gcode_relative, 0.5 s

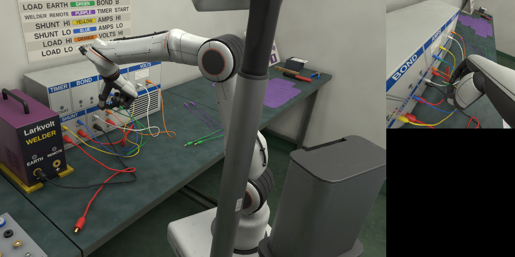R 649 231 175, 23 29 -93, 41 -89 -18, 0, tips 26 53 154, 26 78 156, 9 64 89, -14 61 79, -32 60 72. Base. Camera -440 486 717, 75 -44 -49, -47 -88 8

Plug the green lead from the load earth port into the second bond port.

G91 G1 X20.1 Y8.6 Z0.2
